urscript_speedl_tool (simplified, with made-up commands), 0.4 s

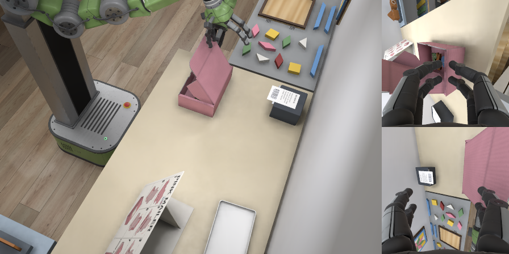R 158 896 931, 42 89 -19, -81 46 35, 126, tips 19 -72 147, 18 72 146, -18 72 147, -18 -72 146. L 112 1079 1064, -30 63 -72, 25 78 57, 12, tips 18 14 147, 18 -14 146, -18 -14 147, -18 14 146. Base. Camera 1179, 2 85 53, 100 -2 0

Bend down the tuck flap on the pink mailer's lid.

right: speedl(in_tool([-0.013, 0.004, -0.001, 0.00, 0.00, 0.00]), a=5)
right: rq_move(0)
right: set_thumb([0.000, 0.000, 0.000])
right: set_index([0.000, 0.000, 0.000])
right: set_middle([0.000, 0.000, 0.000])
right: set_ring([0.000, 0.000, 0.000])
left: speedl(in_tool([0.000, -0.002, 0.006, 0.01, 0.02, 0.00]), a=5)
left: rq_move(230)
left: set_thumb([0.000, 0.000, 0.000])
left: set_index([0.000, 0.000, 0.000])
left: set_middle([0.000, 0.000, 0.000])
left: set_ring([0.000, 0.000, 0.000])
set_base([0.000, 0.000, 0.000])
